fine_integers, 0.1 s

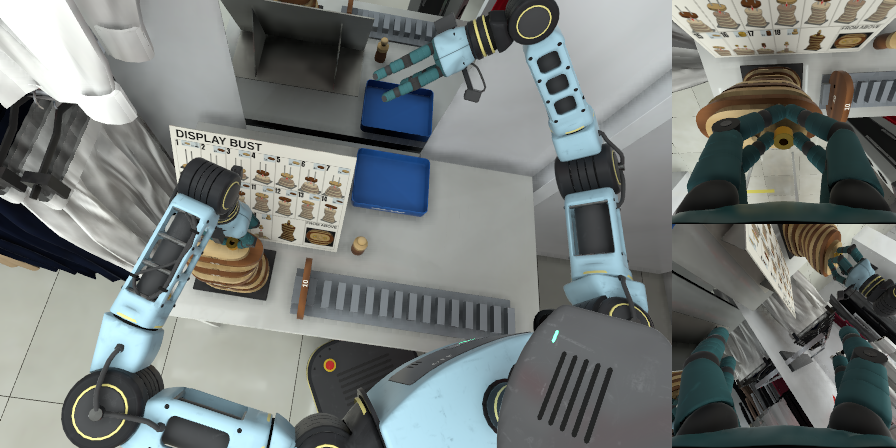R 585 -84 475, 23 74 -64, -52 65 56, 112, tips 19 -66 131, 19 66 131, -19 66 131, -19 -66 131. L 470 268 274, 0 0 -100, -53 -85 0, 0, tips 18 7 127, 19 -5 126, -19 -17 131, -19 17 131. Base. Camera 203 226 1006, 28 -20 -94, -35 -93 9
58533,-8396,47457,-5643,24410,10168,11170,1857,-6594,13112,1857,6582,13116,-1857,6586,13114,-1857,-6587,13114,46986,26835,27442,30195,-8566,-31,0,1849,721,12742,1857,-504,12597,-1857,-1698,13060,-1857,1660,13058,0,0,0

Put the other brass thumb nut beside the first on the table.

58472,-8421,47483,-5646,24404,10166,11170,1857,-6583,13116,1857,6567,13123,-1857,6567,13122,-1857,-6567,13123,47141,28001,27478,31330,1731,-29,1340,1849,1519,13142,1857,-1486,13174,-1857,-1493,13154,-1857,1458,13159,-22,-5,4
